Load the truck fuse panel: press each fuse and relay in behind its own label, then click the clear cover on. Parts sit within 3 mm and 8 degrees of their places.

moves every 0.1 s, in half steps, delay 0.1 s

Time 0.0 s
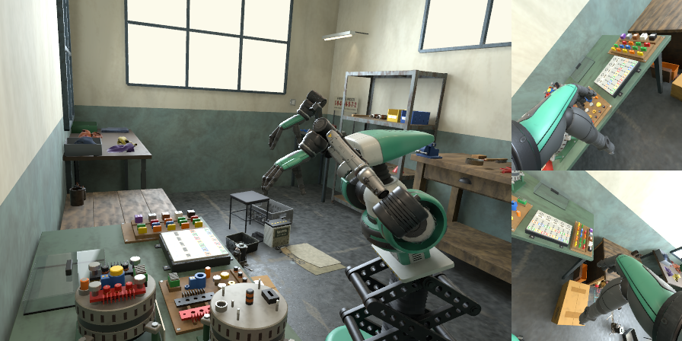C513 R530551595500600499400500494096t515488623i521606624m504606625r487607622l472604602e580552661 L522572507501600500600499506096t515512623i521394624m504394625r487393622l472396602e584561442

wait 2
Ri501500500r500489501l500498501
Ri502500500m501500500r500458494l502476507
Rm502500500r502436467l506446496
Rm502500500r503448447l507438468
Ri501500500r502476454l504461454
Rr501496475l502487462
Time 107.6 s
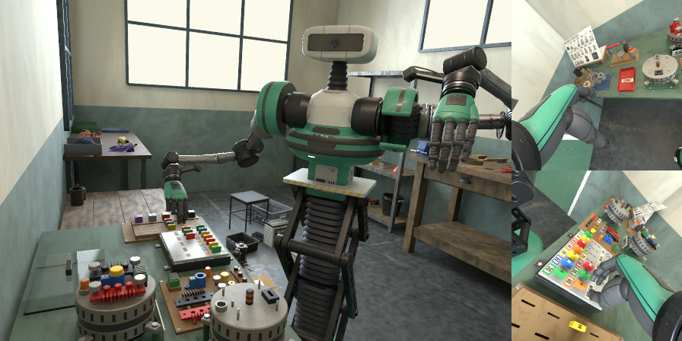C513 R433614546501600493542493409015t515532624i524562625m506562625r490540566l478539559e489563612 L589526419501600500549499587096t515512623i521394624m504394625r487393622l472396602e673506476

R456512549500502500500
R474522530
R487528512
R497522503
R500512500
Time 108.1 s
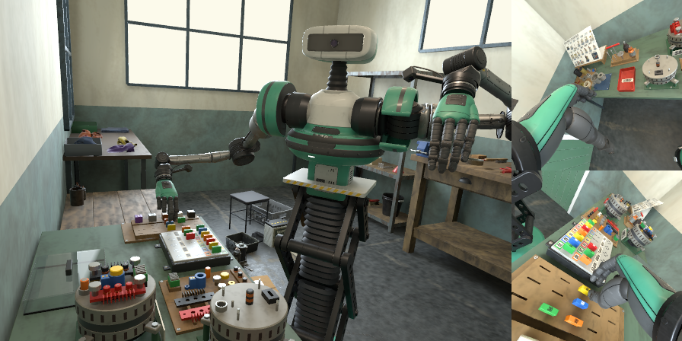C513 R423618557502600493541493409015t515532624i524562625m506562625r490540566l478539559e485562611 L589526419501600500549499587096t515512623i521394624m504394625r487393622l472396602e673506476

hold
hold
hold
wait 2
R500510500
R500520500
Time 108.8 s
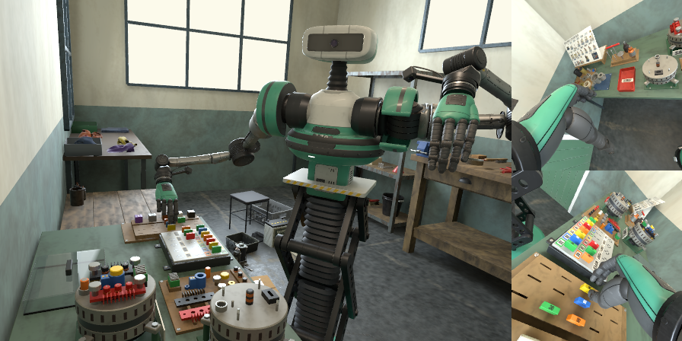C513 R423619557501600493541493409015t515532624i524562625m506562625r490540566l478539559e485562611 L589526419501600500549499587096t515512623i521394624m504394625r487393622l472396602e673506476

R500524500
R500520500
R500512500
hold
hold
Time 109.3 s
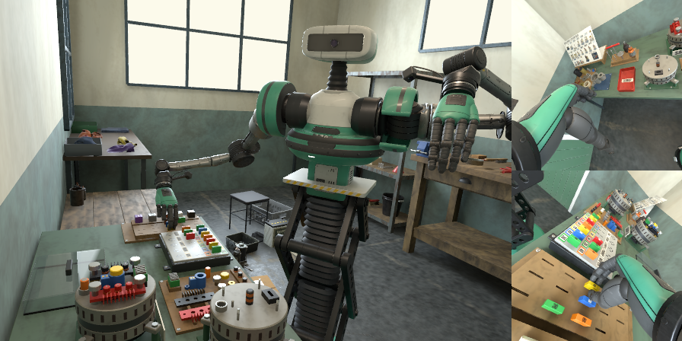C513 R423624557502600493541493409015t515532624i524562625m506562625r490540566l478539559e485563610 L589526419501600500549499587096t515512623i521394624m504394625r487393622l472396602e673506476

R500500500t500503500i500497500m500497500
Rt500505500i500495500m500495500
Rt500505500i500495500m500495500
Rt500505500i500495500m500495500
Rt500500499i500494500m500495500
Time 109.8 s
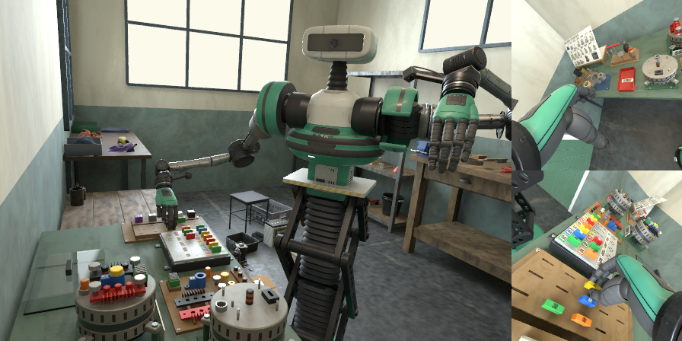C513 R423624557501600493541493409007t515535625i524557626m506558626r490540566l478539559e485563610 L589526419501600500549499587096t515512623i521394624m504394625r487393622l472396602e673506476

Rt501510497i499495498m500495498
Rt504531485i497486493m499487492r500500497l501500498
R500500500t507547471i495479488m498480486
R500496500t508549466i494476486m498477484r500500497l501500497
R500482500t508548467i494475486r500500497
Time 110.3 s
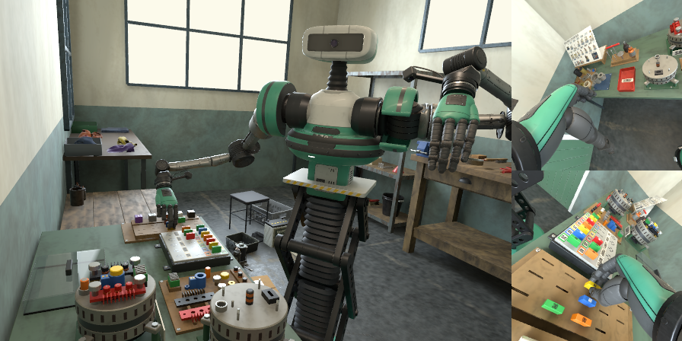C513 R423624557501600493541493409003t515538624i524555625m507555625r490540564l479539558e485563610 L589526419501600500549499587096t515512623i521394624m504394625r487393622l472396602e673506476

R500464500t508547468r500500497l500500498
R503442497r500500497l500500498
R507432490r500500497l500500498
R528444466
R550466439r500501497l500501498
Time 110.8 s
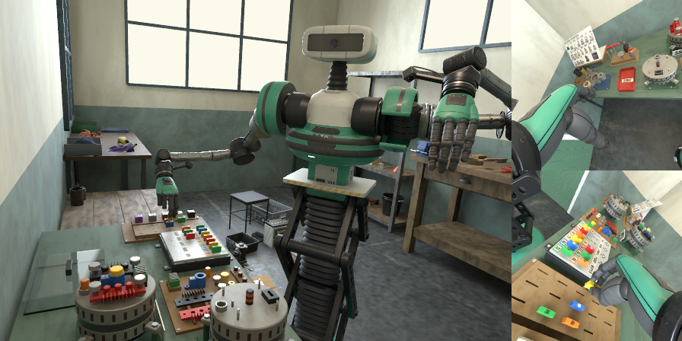C513 R424612556501600493541493409002t515538623i524555625m506555625r490540560l479540554e485561612 L589526419501600500549499587096t515512623i521394624m504394625r487393622l472396602e673506475

R563484421
R568496414
R568500412i494474486r499501499l500501498
R566502416
R555508430
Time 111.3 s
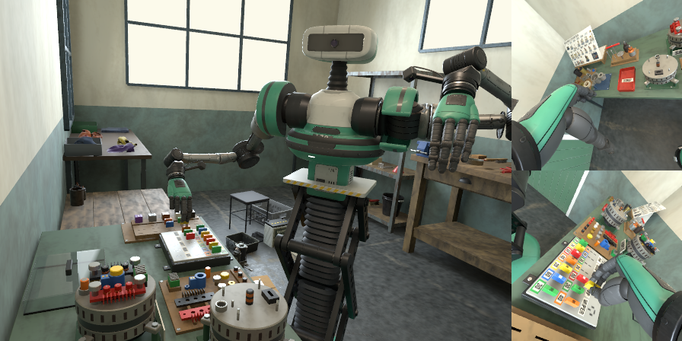C513 R442610532501600494541494409002t515538623i524555625m506555625r490541557l478541551e490565610 L589526419501600500549499587096t515512623i521394624m504394625r487393622l472396602e673506475

R543516446r500501499
R525528468
R512534486
R503526497
R500512500
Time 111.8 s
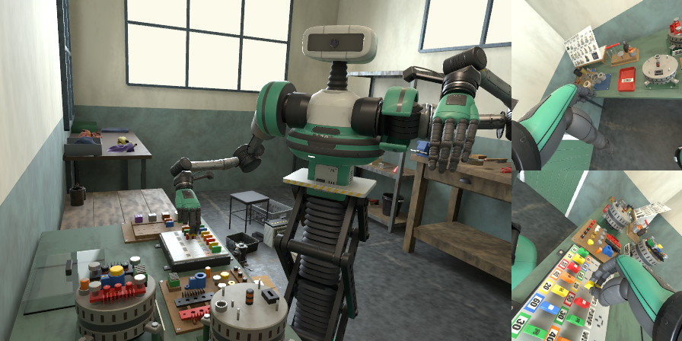C513 R449616524502600494541494409002t515538623i524555625m506555625r490542556l478541551e491568608 L589526419501600500549499587096t515512623i521394624m504394625r487393622l472396602e673506475

hold
R500502500
hold
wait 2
R499500501
R499502501499500499500
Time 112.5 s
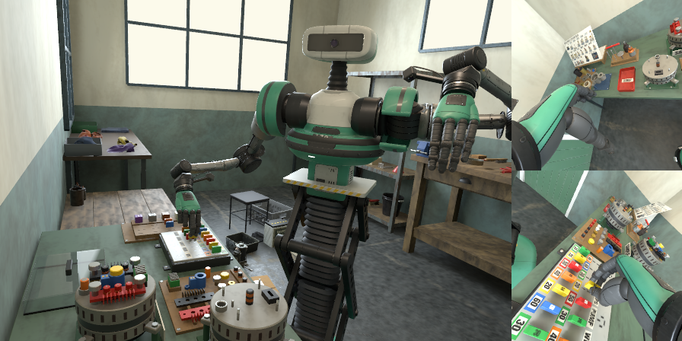C513 R448617524501600493541493409002t515538623i524555625m506555625r490542556l478541551e491568608 L589526419501600500549499587096t515512623i521394624m504394625r487393622l472396602e673506476

R499506499
R499508499
R500510500
R500510500
R500508500
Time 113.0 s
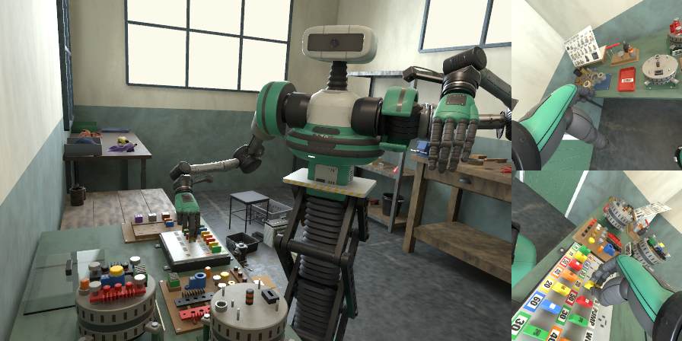C513 R448619524502600493541493409002t515538623i524555625m506555625r490542556l478541551e491568607 L589526419501600500549499587096t515512623i521394624m504394625r487393622l472396602e673506476

R500506500
hold
hold
R500510500t509550463i493471483m498474483r500501500
R500514500t509550462i493470482m498474482
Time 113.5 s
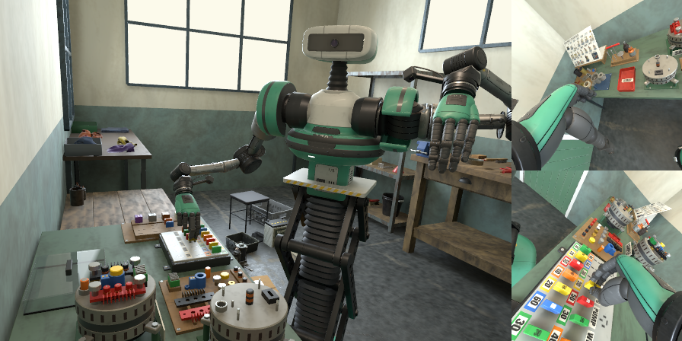C513 R448619524502600493541493409002t515539623i524555625m506555625r490542556l478541551e492569607 L589526419501600500549499587096t515512623i521394624m504394625r487393622l472396602e673506476

R500518500
R500520500
R500522500
R500526500
R499520499500500497500t510551461i493471483
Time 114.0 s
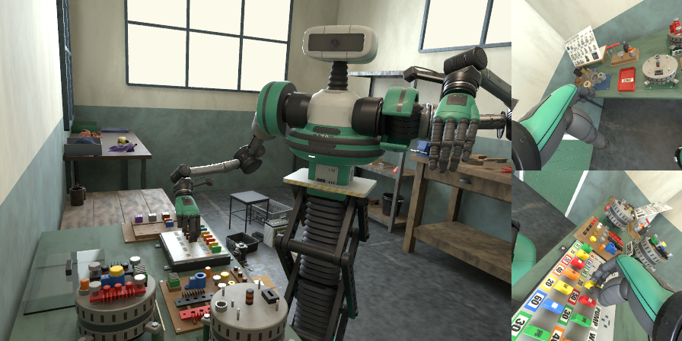C513 R448622524502600493541492409002t515539623i524555625m506556625r490543556l478541551e492569607 L589526419501600500549500587096t515512623i521394624m504394625r487393622l472396602e673506476

hold
hold
hold
R500508500
R500500500t506542474i495478489m498479488
Rt502516494i498492497m499492496
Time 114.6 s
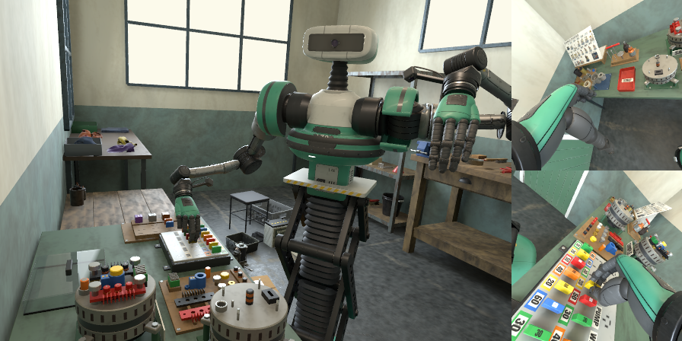C513 R448622524503600492541492409002t516539623i524555625m506555625r490543556l478541551e491569606 L589527419501600500549499587096t515512623i521394624m504394625r487393622l472396602e673506476

R501500499t500499500i501500500m500500499
Rt500499500i501501500m500501500
Rt500499500i500502500m500502500
Rt500499499i500502500m500502500
Rt500496500i500505500m500505500r500499501l500499501
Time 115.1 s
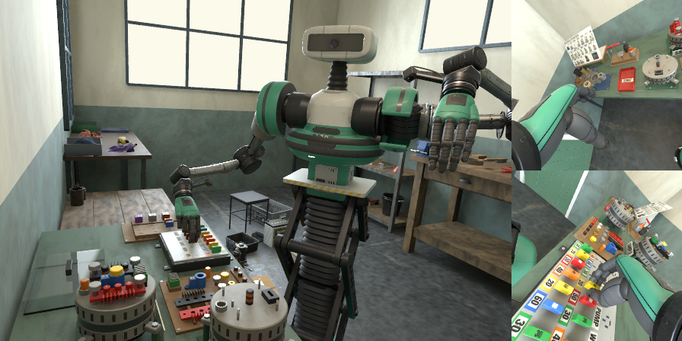C513 R448622524503600493541492409007t515535624i524557625m506557625r490543556l478541551e492569606 L589526419501600500549499587096t515512623i521394624m504394625r487393622l472396602e673506475

R500500500t500496500i500504500m500504500r500500503l501498503
R500496500r500499504l501498505
R499484501t500498501r500499503
R497470506t500499501r500497504
R491464522r500498504l500500502
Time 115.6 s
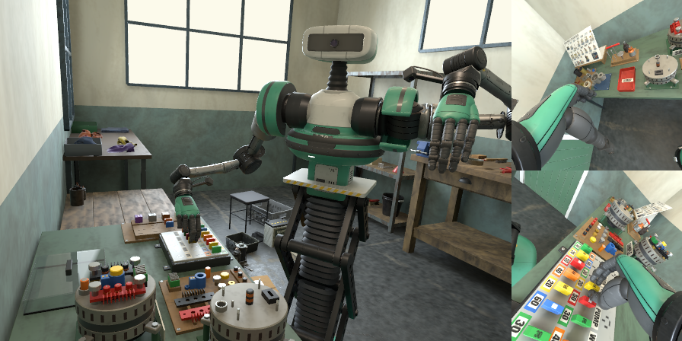C513 R448620524503600493541492409016t515531624i524562625m506562625r490542560l479539555e491569607 L589526419501600500549499587096t515512623i521394624m504394625r487393622l472396602e673506475

R483468546t500501500
R474482571r500500502l500500502
R466494587501500501500r500500502l500500502
R463500595
R463500595r500500502l500500502
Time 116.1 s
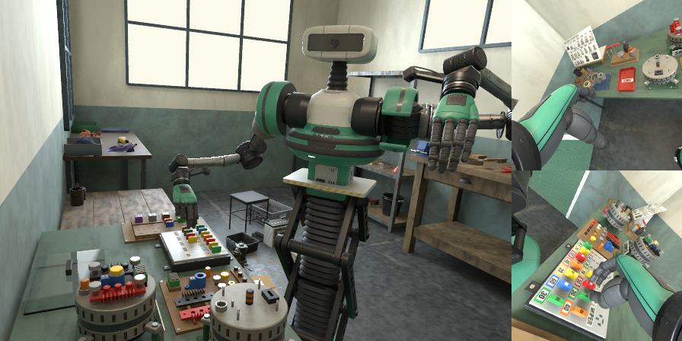C513 R442614540502600493541492409016t515532624i524562625m506562625r490540565l478539558e494563614 L589526419501600500549499587096t515512623i521394624m504394625r487393622l472396602e673506476

R463500595
R464500594
R464500594
R464502591
R469506578
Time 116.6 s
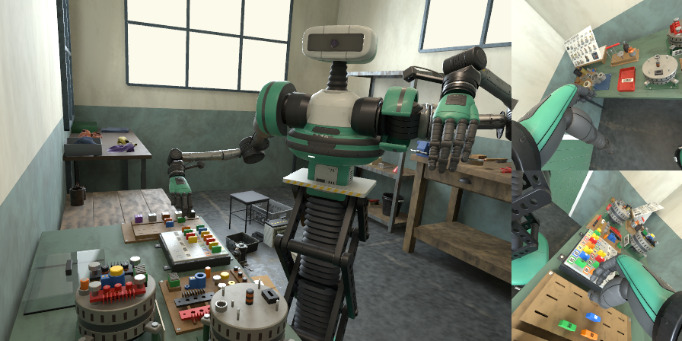C513 R434613563502600492541492409015t515532624i524562625m506562625r490540566l478539560e495560618 L589526419501600500549499587096t515512623i521394624m504394625r487393622l472396602e673506476

R475512561
R485522536
R492530515
R497522503
R500510500
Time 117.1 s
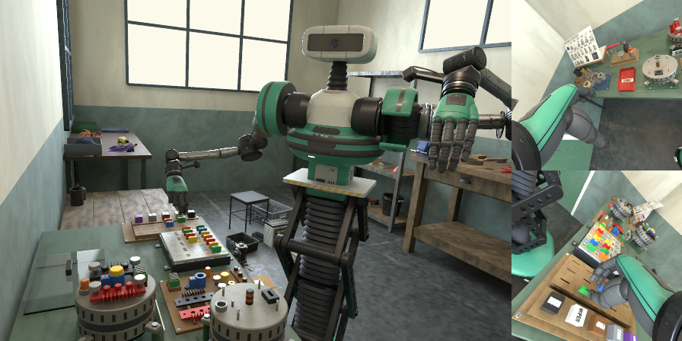C513 R429618577502600493541492409015t515532624i524562625m506562625r490540566l478539560e493558618 L589526419501600500549499587096t515512623i521394624m504394625r487393622l472396602e673506476

R500504500
hold
hold
R500500500
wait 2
R499508501
R499518501500500503500
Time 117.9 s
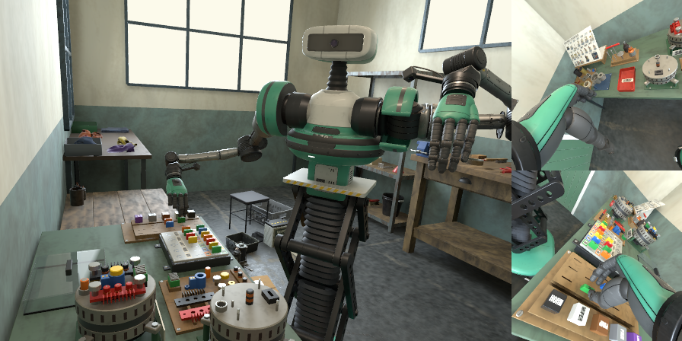C513 R429619577502600493541493409015t515532624i524562625m506562625r490540566l478539560e493559618 L589526419501600500549499587096t515512623i521394624m504394625r487393622l472396602e673506476

R499522501
R500522500
hold
hold
R500500500
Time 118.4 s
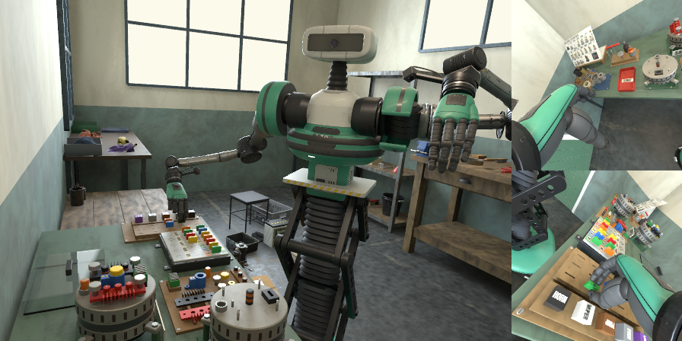C513 R429624577501600493541493409015t515532624i524562625m506562625r490540566l478539560e493560617 L589526419501600500549499587096t515512623i521394624m504394625r487393622l472396602e673506476

Rt500505500i500495500m500496500
hold
Rt500505500i499494500m500496500
Rt500505500i499494500m500495500
Rt500500499i500499500
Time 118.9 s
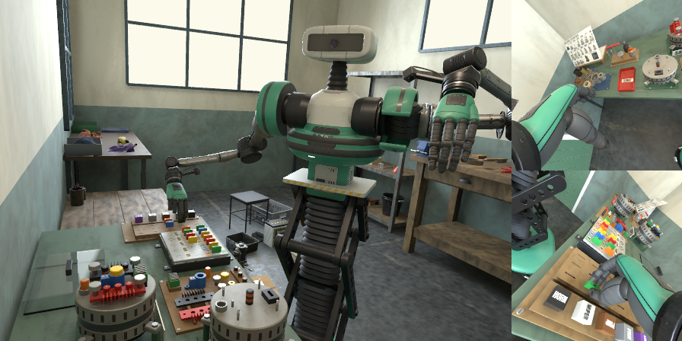C513 R429624577501600493541493409007t515536625i524557626m506558625r490540566l478539560e493560617 L589526419501600500549499587096t515512623i521394624m504394625r487393622l472396602e673506476

Rt501509497i499494498m500497498r500500499l501500499
Rt503530486i497485493m499488493r500500498l501500498
Rt507546473i495477488m498481488r500500497l501500497
R500490500t508549467i494474486m498477486r500500497
R500474500i493474485m498477485r500500497l501500497
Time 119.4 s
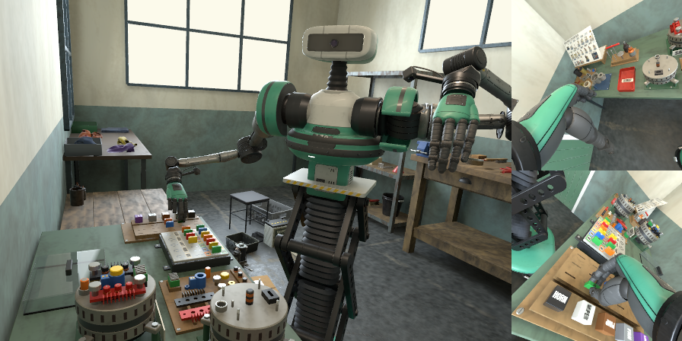C513 R429624577501600493541493409003t515538624i524555625m507556624r490540564l479539558e493560617 L589526419501600500549499587096t515512623i521394624m504394625r487393622l472396602e673506476

R501452499i494473485r500500497
R503434494m498476485r500500497l500500498
R511436476r500500497l500500498
R523454446e507496507
R534476416r500501497l500501498e506504500
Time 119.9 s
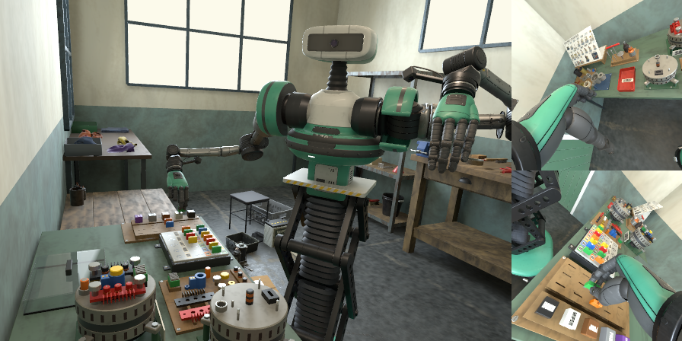C513 R430611574501600493541494409002t514539624i524555625m506556625r491540560l479539554e494558619 L589526419501600500549499587096t515512623i521394624m504394625r487393622l472396602e673506475

R540490402
R540496397
R542500398r499501499l500501499
R542500398
R542500398
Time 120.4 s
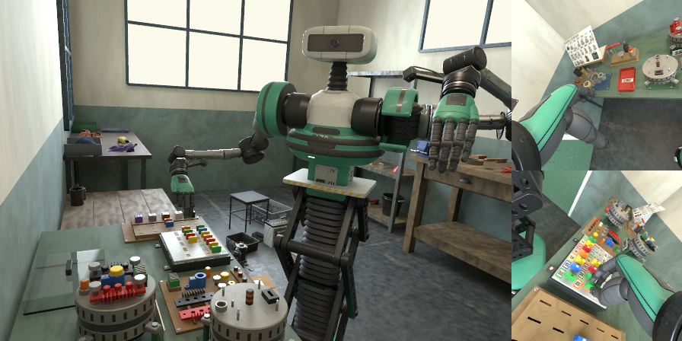C513 R440609548501600494541494409002t514539624i524555625m506556625r490541557l479541552e495561617 L589526419501600500549499587096t515512623i521394624m504394625r487393622l472396602e673506475

R540500397t509547468r500501499l500501499
R539500398
R536504409
R528512427r500502499
R520524451
